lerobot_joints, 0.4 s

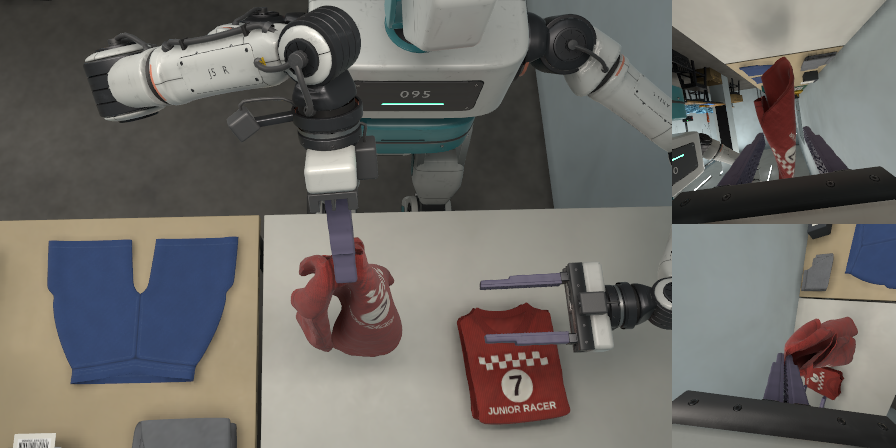R joints 137 29 -76 89 99 -102 -28, 465 -111 564, 64 10 -76, -77 1 -64, 3. L joints 56 58 -50 96 148 -62 -72, 476 113 322, 3 -99 -14, 100 3 0, 70. Torso joints 343. Base. Camera 621 -116 1246, -29 -1 -96, 0 100 -1
{"right_j1.pos": 136.5, "right_j2.pos": 29.5, "right_j3.pos": -76.2, "right_j4.pos": 89.1, "right_j5.pos": 98.6, "right_j6.pos": -102.2, "right_j7.pos": -27.7, "right_grip.pos": 2, "left_j1.pos": 56.5, "left_j2.pos": 58.3, "left_j3.pos": -49.8, "left_j4.pos": 95.6, "left_j5.pos": 148.2, "left_j6.pos": -61.9, "left_j7.pos": -71.9, "left_grip.pos": 55, "t1.pos": 342.7, "forward.pos": 0.0, "left.pos": 0.0, "turn_left.pos": 0.0}

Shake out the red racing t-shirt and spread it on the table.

{"right_j1.pos": 136.5, "right_j2.pos": 29.5, "right_j3.pos": -76.2, "right_j4.pos": 89.1, "right_j5.pos": 98.6, "right_j6.pos": -102.2, "right_j7.pos": -27.7, "right_grip.pos": 1, "left_j1.pos": 56.5, "left_j2.pos": 58.3, "left_j3.pos": -49.8, "left_j4.pos": 95.6, "left_j5.pos": 148.2, "left_j6.pos": -61.9, "left_j7.pos": -71.9, "left_grip.pos": 55, "t1.pos": 342.7, "forward.pos": -0.1, "left.pos": 0.0, "turn_left.pos": 0.0}
